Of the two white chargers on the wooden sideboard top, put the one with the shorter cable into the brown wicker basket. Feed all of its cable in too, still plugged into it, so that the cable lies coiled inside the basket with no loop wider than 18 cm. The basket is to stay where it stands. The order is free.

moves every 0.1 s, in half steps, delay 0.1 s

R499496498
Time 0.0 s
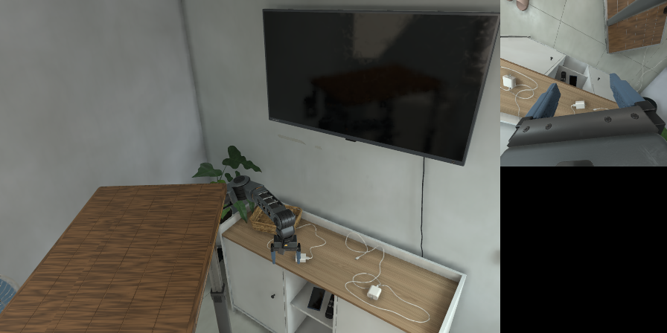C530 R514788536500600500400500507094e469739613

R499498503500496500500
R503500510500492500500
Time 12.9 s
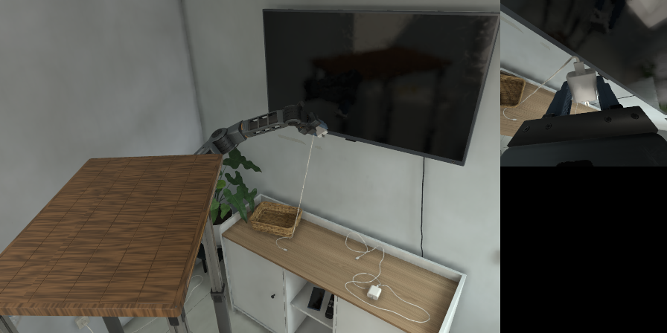C530 R566678632562557554574435483047e451682626

R452396470498488469500
R451398468498490469500
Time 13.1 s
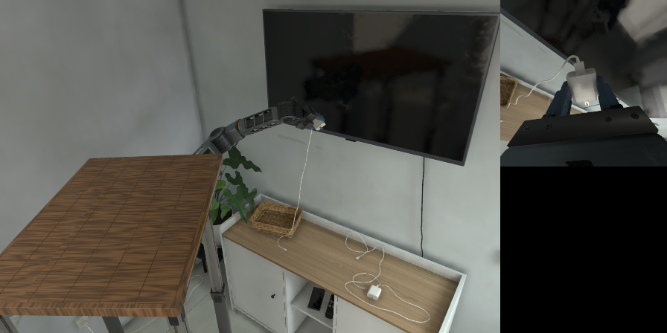C530 R561667629566549557566426487047e449680627

R450398466498488469500e488484500
R451400468497490467500e496490498
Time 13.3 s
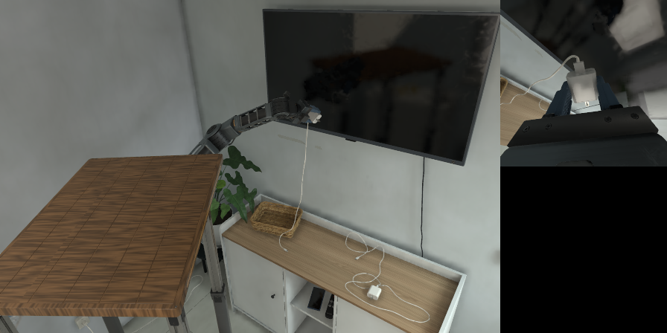C530 R556656626569542559558419490047e446676627

R452402470497492467500
R458394476497492467500
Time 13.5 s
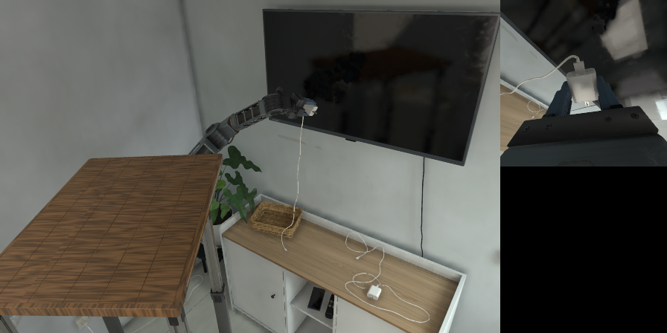C530 R551646623571534562548412493047e446675627

R469388479497494467500e509480479
R485384486499494466500e524492470
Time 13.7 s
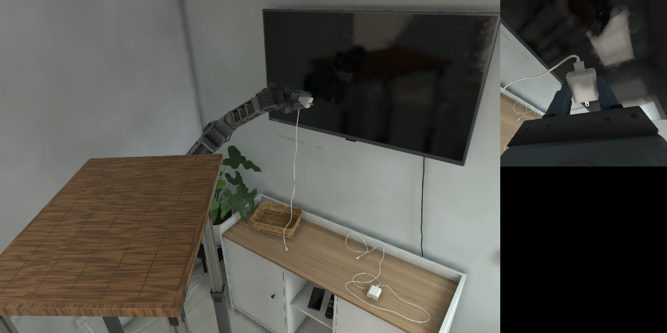C530 R547635621573526563537407496047e444671626

R495386496500496465500e527492466
R496386509500498465500e523494468
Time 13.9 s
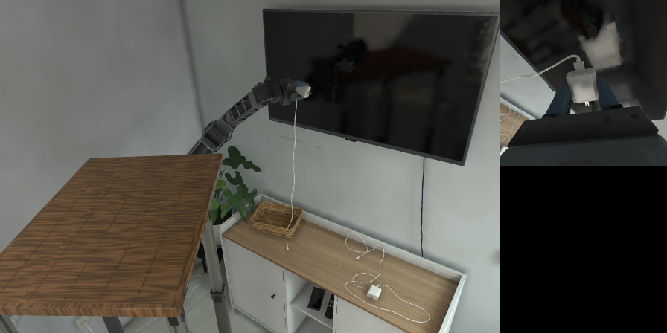C530 R545623619574518565525403497047e446670623

R493394523500498468500e519496473
R488418535496498473500e512498484
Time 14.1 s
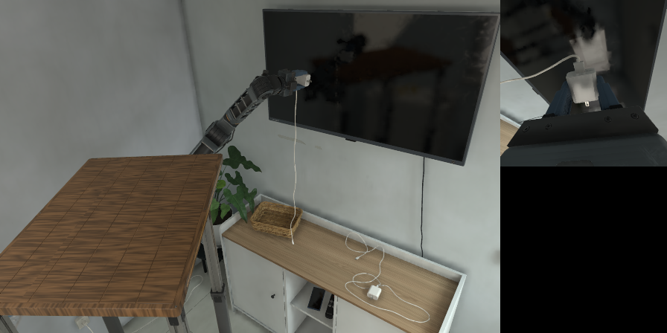C530 R545611620575508565513401498047e449669619

R485442541492498479500e504500495
R485464546487500482500
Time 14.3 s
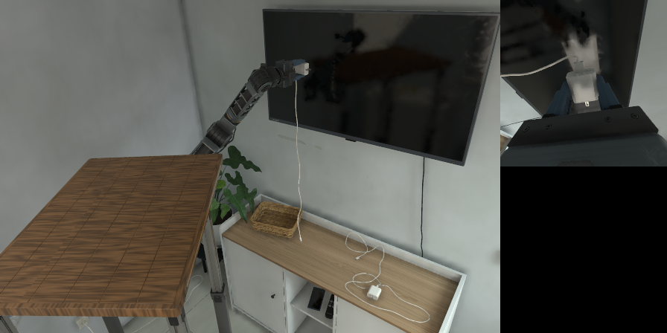C530 R544602624576502566502400500047e450669617

R485472541485500483500
R485478541484500484500
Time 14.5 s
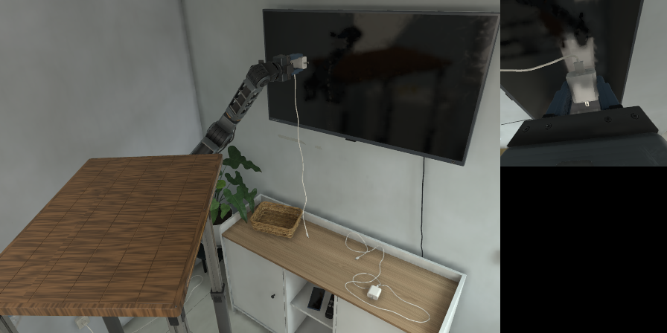C530 R542598629576500565496400505047e450669617

R485480541484500484500
R483484542484500484500
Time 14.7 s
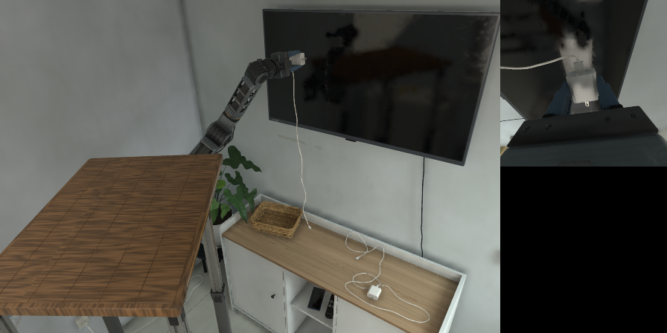C530 R541596634576499565490401511047e449668618

R483484542484500484500
R481484543482500485500
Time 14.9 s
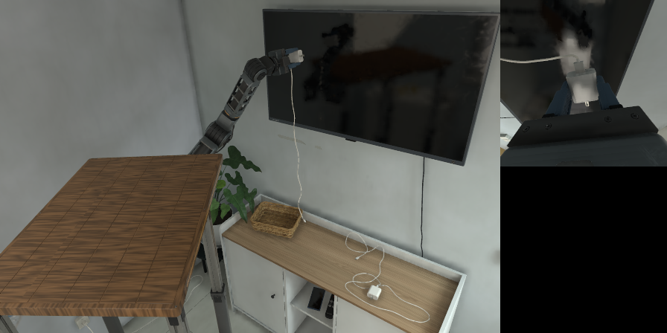C530 R539594639576499565484403517047e448669620

R481484543483500487500
R482484541485498486500
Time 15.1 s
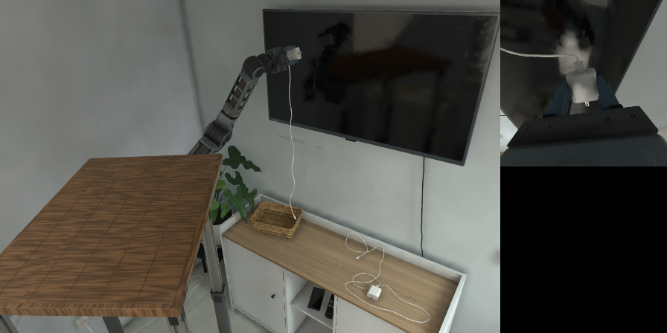C530 R538593644576500565479405524047e447669621

R482484541484498484500
R483484542484500484500
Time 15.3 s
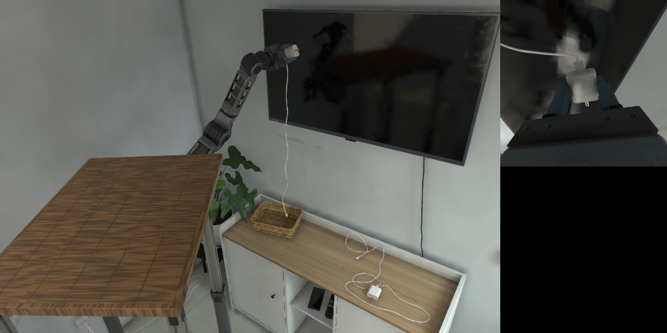C530 R536592649575500566474408530047e446668621

R482484541485500486500
R484486532488500488500
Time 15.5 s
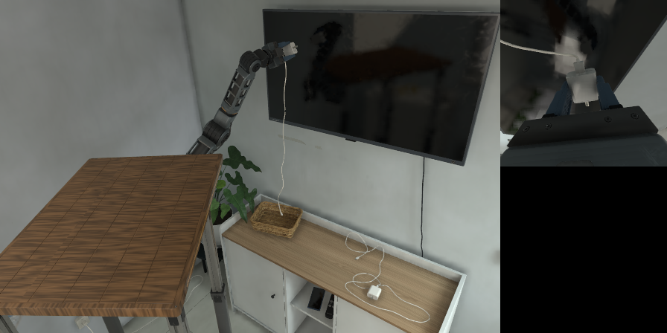C530 R535590654575499566468412536047e445668622

R488488523491500492500
R493494511495500496500
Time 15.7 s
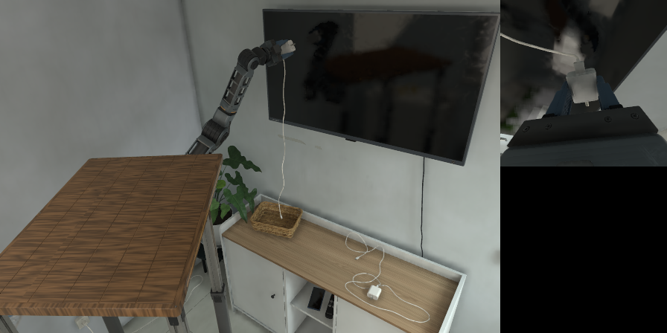C530 R533589658575499566464415540047e444668622

hold
hold
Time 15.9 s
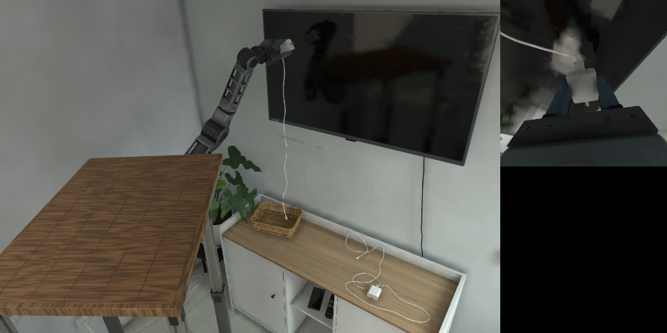C530 R532589659575500566463417542047e444667623

hold
hold
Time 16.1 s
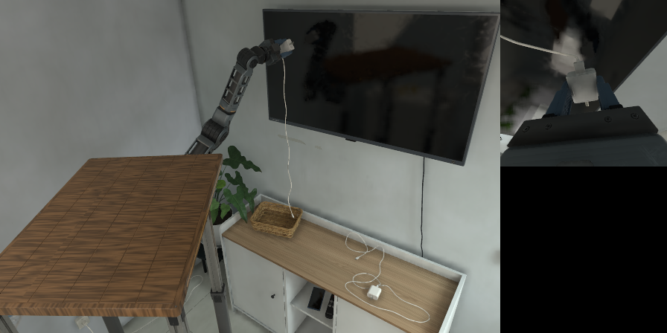C530 R532589660575499566463417542047e444667623

hold
hold
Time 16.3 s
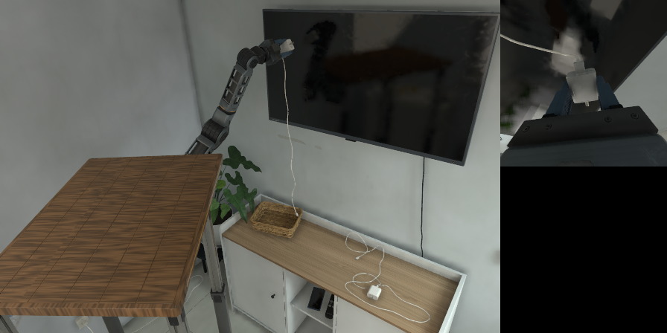C530 R532589660575499566463417542047e444667623

R497494495
hold
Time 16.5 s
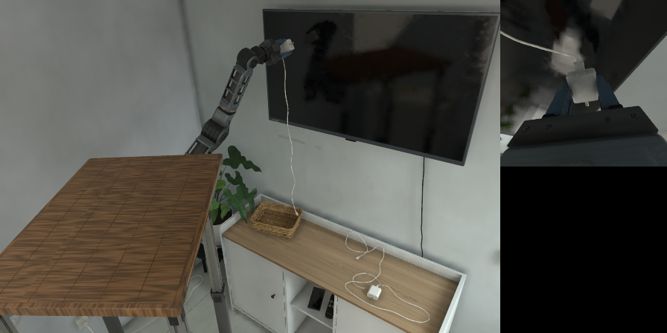C530 R532589660575499566463417542047e444667623

hold
hold
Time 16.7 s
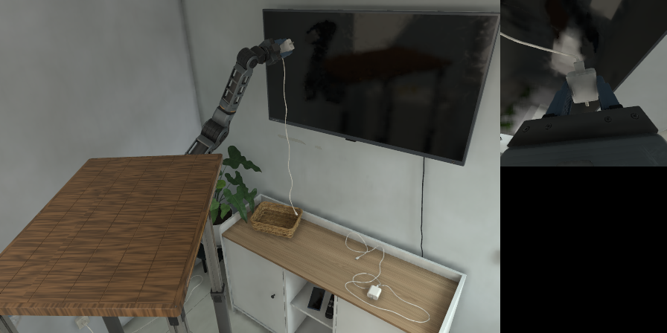C530 R532589659575499566463417542047e444667623

hold
hold
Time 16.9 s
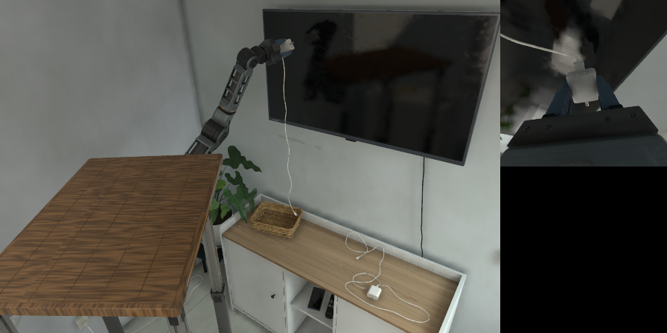C530 R532589659575499566463417542047e444667623

hold
hold
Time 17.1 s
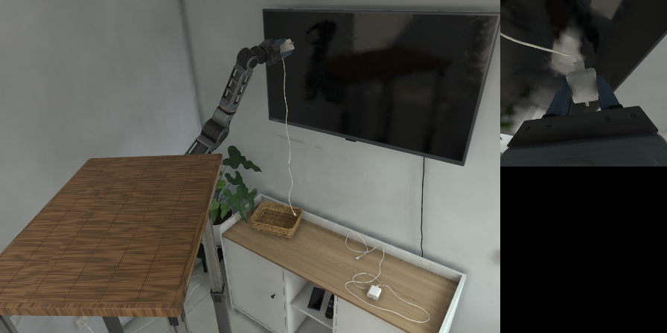C530 R532589659575499566463417542047e444667623

hold
hold
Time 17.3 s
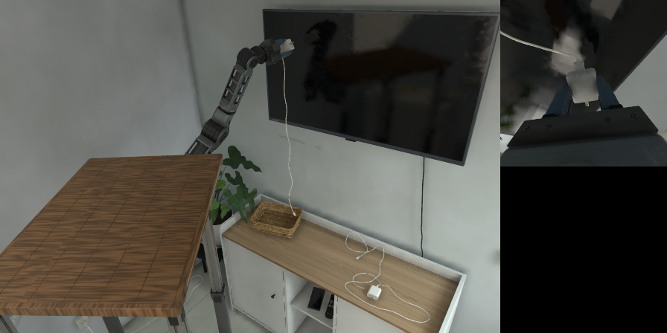C530 R532589659575499566463417542047e444667623

hold
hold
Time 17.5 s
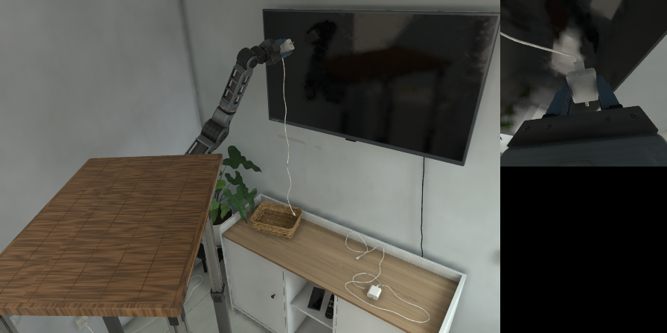C530 R532589659575499566463417542047e444667623

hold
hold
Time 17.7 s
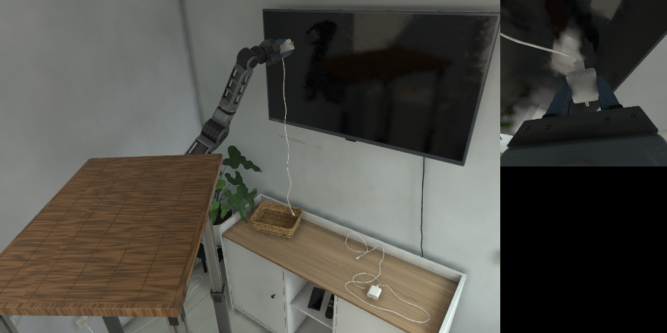C530 R532589659575499566463417542047e444667623

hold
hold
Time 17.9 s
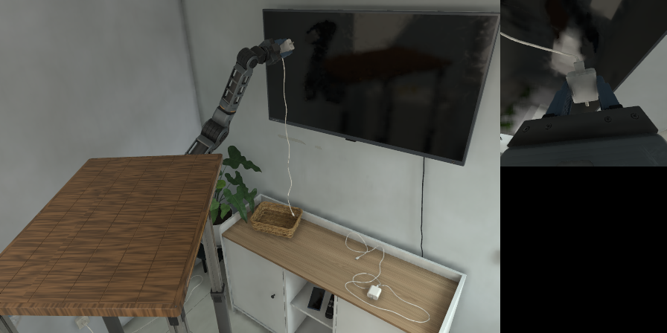C530 R532589659575499566463417542047e444667623

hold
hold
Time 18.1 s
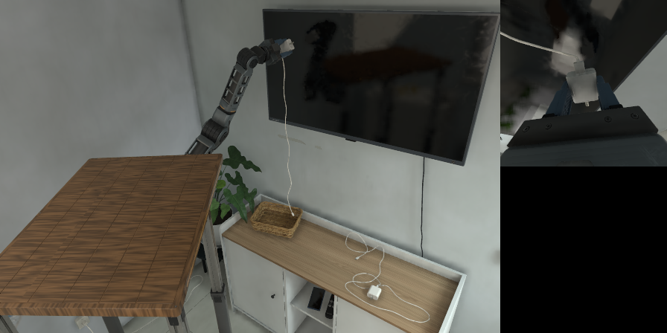C530 R532589659575499566463417542047e444667623

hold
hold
